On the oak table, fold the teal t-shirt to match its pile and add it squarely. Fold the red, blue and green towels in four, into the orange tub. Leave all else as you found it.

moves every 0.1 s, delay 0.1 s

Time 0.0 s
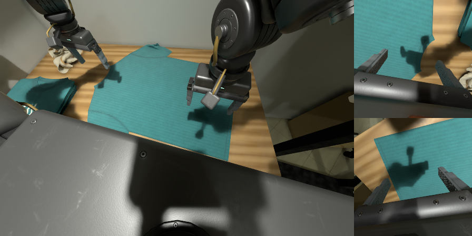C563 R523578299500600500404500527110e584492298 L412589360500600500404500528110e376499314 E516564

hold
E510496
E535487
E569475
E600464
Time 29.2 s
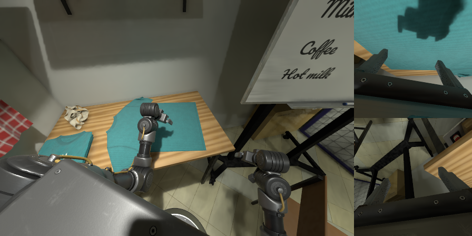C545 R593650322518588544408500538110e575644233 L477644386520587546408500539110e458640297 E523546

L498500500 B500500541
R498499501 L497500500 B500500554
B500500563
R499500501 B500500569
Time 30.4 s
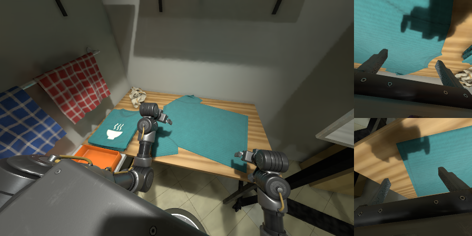C545 R593650322518588544408500538110e575644233 L477644386520586546408500540110e458640296 E523546

L502500500
hold
hold
hold
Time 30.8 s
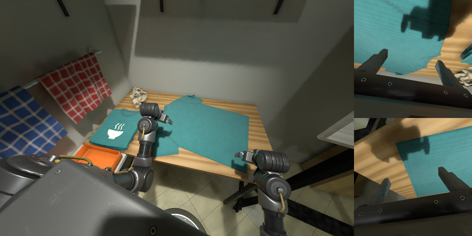C545 R593650322518588544408500538110e575644233 L477644386520587546408500539110e458640297 E523546

hold
R500501500e500497498 Le500497498
Re499493495 L500501500e500494495
Re499489493 Le500490493
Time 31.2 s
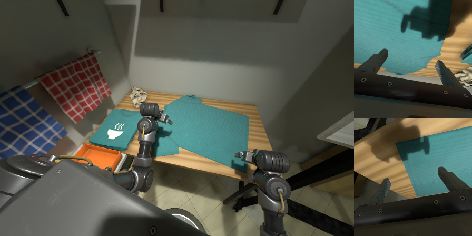C545 R593651322518588544408500538110e575644233 L477644386520587546408500539110e458640296 E523546

Re499487492 Le499488492
Re499484491 Le499485491
Re498482490 Le500483490
Re498480490 Le500482490
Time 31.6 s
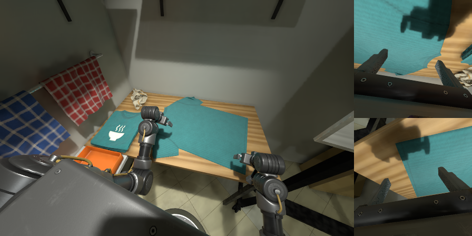C545 R593656322518588544408500538110e574645230 L477650386520587546408500540110e458641294 E523546

Re499480490 Le500481490
Re499480491 Le500482491
Re499482492 Le500483492
Re499484494 L500499500e500485493
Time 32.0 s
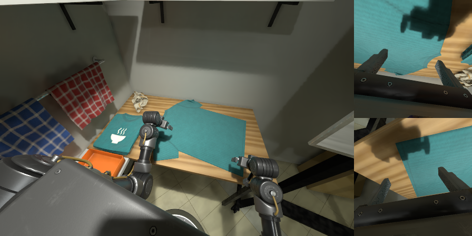C545 R593665322518588544408500538110e574645226 L477659386520587546408500540110e458642290 E523546

R500499500e499487495 Le500487495
Re499490497
hold
hold
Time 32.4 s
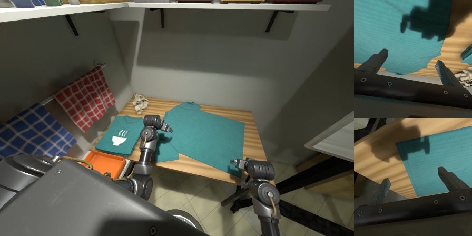C545 R593671322518588544408500538110e574646224 L477665386520587546408500540110e458643288 E523546

hold
hold
R499502499500500500488 L497503486500500500488
R498505498500500500476 L494507471499500500476
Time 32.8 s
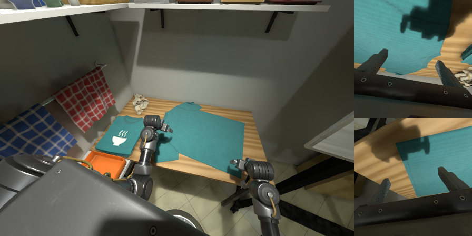C545 R593672322518588544408500538110e573646224 L477665386520586546408500539110e458643288 E523546

R497508497499500500500 L492511458
R496510497499500500471 L492512453499500501474
R496512497499501501500 L491515450498500501500
R497513497498501501487 L491518450497500501488
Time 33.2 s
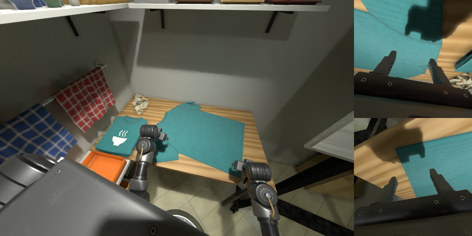C545 R592675321518589543408500538074e574646223 L474670369519587545408500539074e456646274 E523546

R496513498 L491519453497500501500
R497514498498500501488 L492519457497500502488
R497514498498501501500 L494519465497501502500
R498513498498501501500 L495519474497501501500
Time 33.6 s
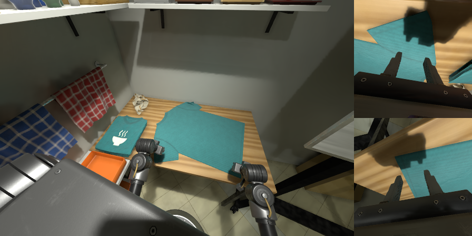C545 R591681320517590540408500539050e574646222 L470677351517589541408500539050e451647255 E523546

R499513499 L497520483497500500500
R500513499 L499520490
R500512499 L499519494
R499510499 L499515496e493499495
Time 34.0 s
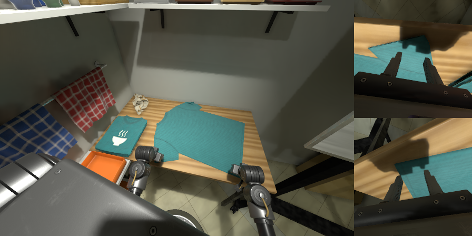C545 R590686320517591539408500540050e574646222 L469685344517591539408500540050e451646247 E523546

R499506500 L499509498e492500498
Le495500499
hold
hold
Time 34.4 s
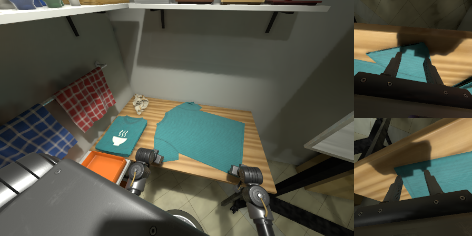C545 R590688320517591539408500540050e574646221 L469689344517591539408500540050e449646246 E523546

R500502500 L500501500
R500504499 L500504500
R500507499 L499507500e499500499
R500508499 L499508499e499500498
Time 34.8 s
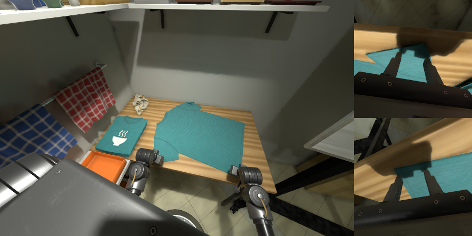C545 R590690320517591539408500540050e574646221 L469690344517591539408500540050e449646246 E523546

R500507500 L500507499e500500498
R500505500 L500505499e500500499
L500503500e500500499
Le499500500
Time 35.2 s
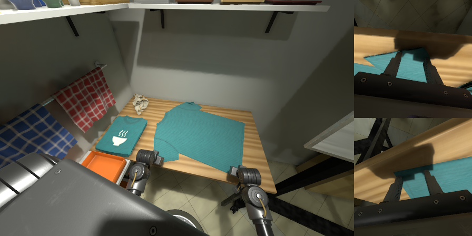C545 R590692320517591539408500540050e574646221 L469692343517591539408500540050e449646245 E523546

L500501500
R500501500
hold
R499501500500500500491 L500501500500500501490
R498501500 L500501500500500501490
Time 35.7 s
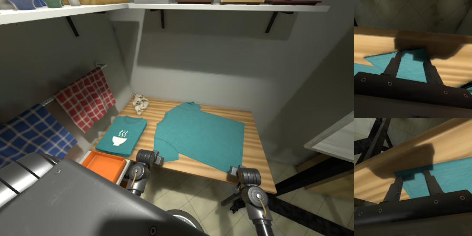C545 R590692320517591539408500540050e574646221 L469692343517591539408501540050e449646245 E523546

R496501501500500500490 L500501500500500500490
R496501502 L500501500500500500490
R496501502 L500501500500500500490
R496501502500500500490
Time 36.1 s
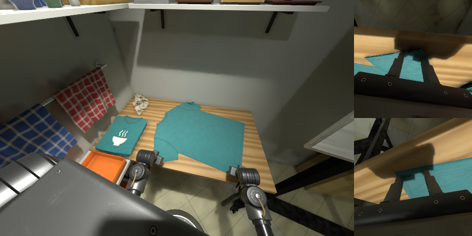C545 R589692320517590539408500540041e575646221 L469692343517591539408500540038e448646245 E523546

R496501502500500500490 L499501501500500500493
R497501502500500501490
R496501502500500501490 L500501500500500500494
R496501502499500500497 L500501500
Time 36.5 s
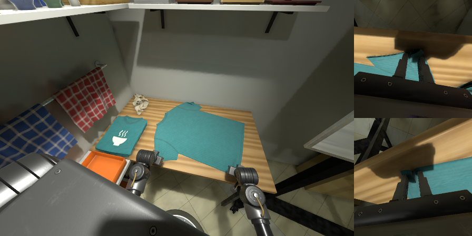C545 R588692321517590539408500540022e575646222 L469692344517590539408500540024e448646245 E523546

R496501502499500500490 L499501500500500500493
R496501502500500500500
R496501502500500500495 L499501500500500501495
R496501502500500500495 L500501501500500501495
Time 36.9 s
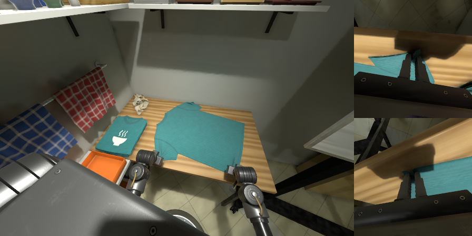C545 R586692321517591539408500540010e575646222 L469692343517590539408500540011e449646245 E523546

R497501502
hold
R499501501 L500501500
R499501500500500500490
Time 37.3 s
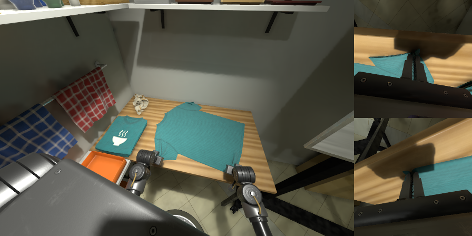C545 R585692322517591539408500540004e576646223 L469692344517590539408500540005e447646245 E523546

hold
hold
hold
Le496501502
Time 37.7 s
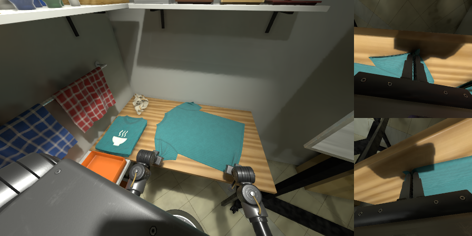C545 R585692322517591539408500540004e576646223 L469692343517590539408500540005e447646245 E523546

Le484502505
R500501501 Le473502508
Le469501511
Le470500513
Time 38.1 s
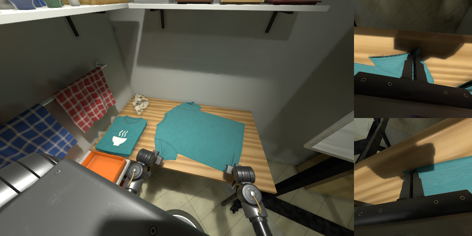C545 R585692322517591539408500540004e576646223 L469692344516590539408499540005e440646247 E523546

R500501500 Le470499514
Le463498519
Le462497522
Le470496521
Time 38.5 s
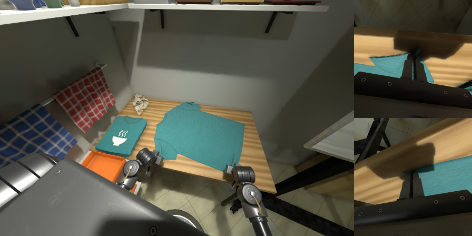C545 R585692322517591539408500540004e576646223 L469692344516590539408499540005e427646253 E523546

Le469494524
Le469493526
Le469491528
Le470489531
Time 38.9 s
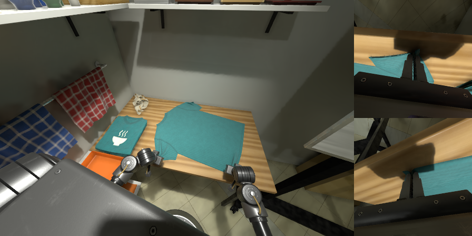C545 R585692322517591539408500540004e576646223 L469692344516590539408499540005e414644262 E523546

Le471486533
Le472484535
Le475482536
Le477481537
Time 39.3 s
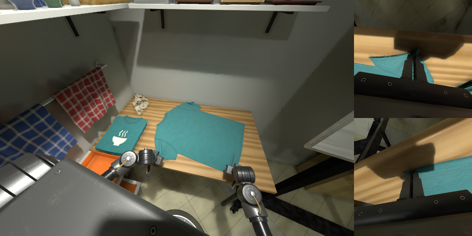C545 R585692322517591539408500540004e576646223 L469692343516590540408499540005e402638275 E523546

Le480480537
Le483479538
Le486478537
Le489478537
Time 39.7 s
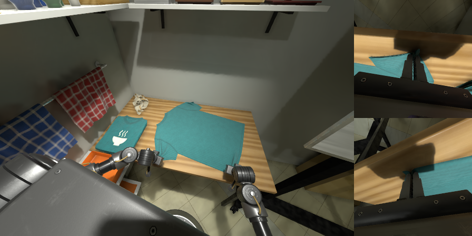C545 R585692322517591539408500540004e576646223 L469692343516590540408499540005e393630290 E523546

Le492478535
Le495478535
Le497478533
R500500500 L500499501e500482528
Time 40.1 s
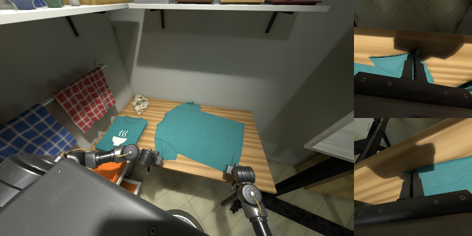C545 R585692322517591539408500540004e576646223 L469692343517590540408499540005e390621304 E523546

R500498501499500501500 L501493502499500500500e502489518
R501495501498500501500 L502487504498500500500
R501492501497500501500 L503481507
R501491501497500501500 L504478510
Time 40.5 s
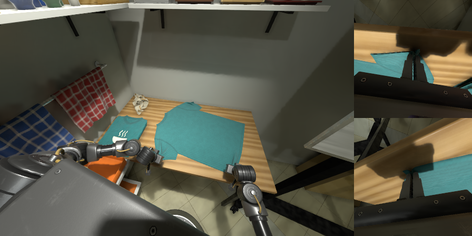C545 R585691322516591537408500540004e575646223 L469688344517591538408500540005e390616312 E523546

R501490502497500502500 L506476511498500501500e516495522
R501490503497500502500 L506476512e518490527
R501491503497499501500 L506477514e518487528
R502492503496500501500 L506479515498500501500e517484528
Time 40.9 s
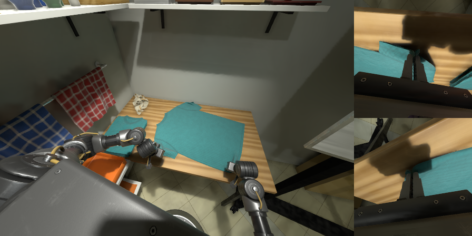C545 R585687323514593533408500540004e573646227 L471679349516592537408500540005e395614320 E523546

R502493503495500502500 L508480518497500501500e518480530
R502492505494500503500 L510480522497500502500e519475533
R502493506493500503500 L511480526497500502500e520472533
R503494506492500503500 L513479530497500502500e519469532
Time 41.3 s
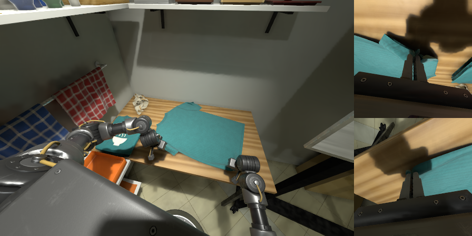C545 R586684324511596527408500540004e571645232 L475671357515593534408500540005e402606331 E523546

R503493506493500503500 L514479532497500501500e519467529
R503493506494500502500 L514481532497500501500e518467526
R502494506494500502500 L513483530497500501500e517468523
R502495505495500502500 L511485527e516471519
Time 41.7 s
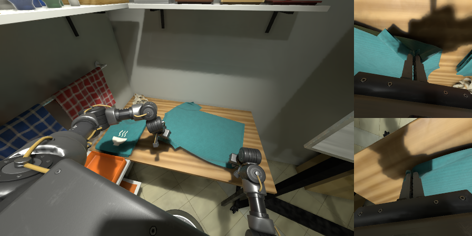C545 R587681327508598518408500540004e570643241 L480663369513594530408500540005e410594343 E523546

R502496504496500502500 L509488521499500501500e513475515
R501498503 L506492514e509482510
L503496507
hold
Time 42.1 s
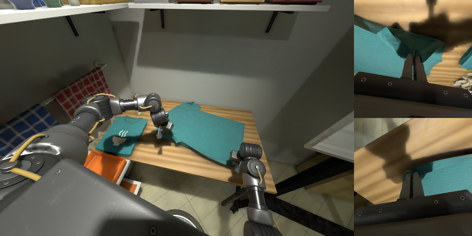C545 R588680328505599513408500540004e570641246 L483659377512595529408500539004e415583349 E523546

R500499500
hold
hold
hold
B503500500
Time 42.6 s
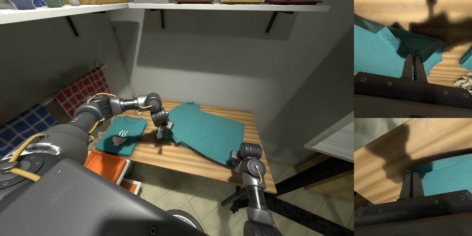C545 R588680328506599513408500540004e570641246 L483659377512595529408500540004e416583349 E523546

B513500500
B528500500
L502502503499500500500 B542500500
B549500500
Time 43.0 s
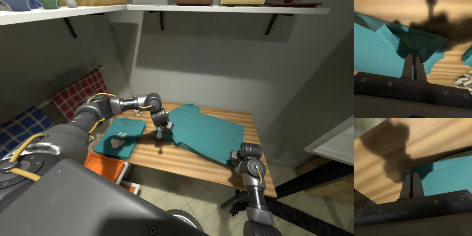C545 R588679329506599514408500540004e570641246 L484658378513595530408500540004e416583350 E523546

B551500500
B547500500
B535500500
B520500500
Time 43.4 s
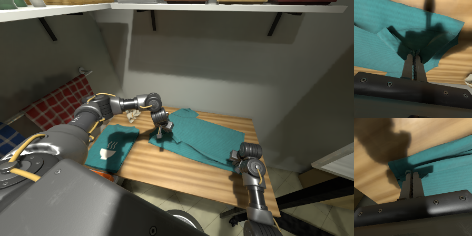C545 R588680328505599512408500540004e569640243 L483659376512595528408500539004e414583346 E523546

L498497496
hold
hold
hold
